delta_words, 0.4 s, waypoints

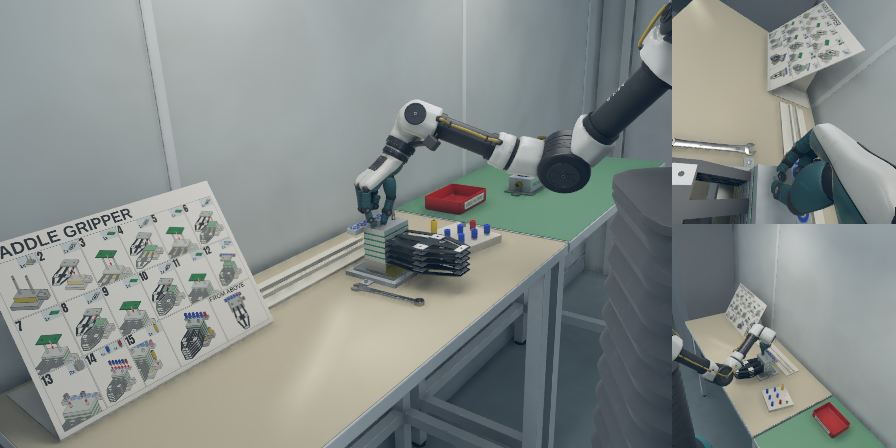R 62 415 1202, 1 100 0, -92 1 -40, 1, tips 14 35 124, 16 59 125, 6 44 72, -9 40 63, -21 39 57. Base. Camera 1394, -2 33 94, 100 7 0

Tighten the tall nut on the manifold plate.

R right 0 cw 52 close 1t502512496i502486496m500500495r499500496l500500497 B500500500
